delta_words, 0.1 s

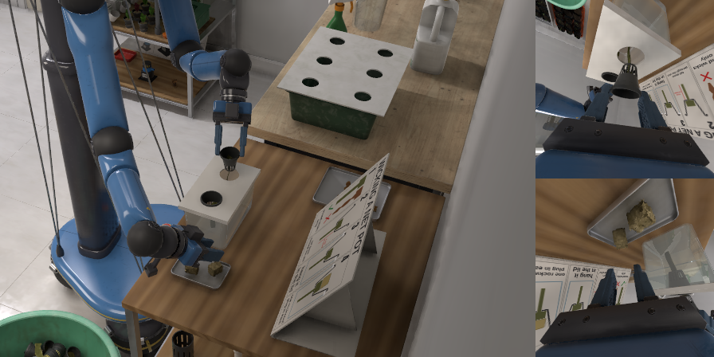R -61 1159 1045, 60 64 47, -62 0 78, 32. L -31 1041 1272, -2 71 -70, 100 0 -2, 50. Base. Camera 1249, 4 66 75, 100 -6 0

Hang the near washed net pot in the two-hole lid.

R right 0 L left 1 down 26 tipaway 0 close 1 B500500500
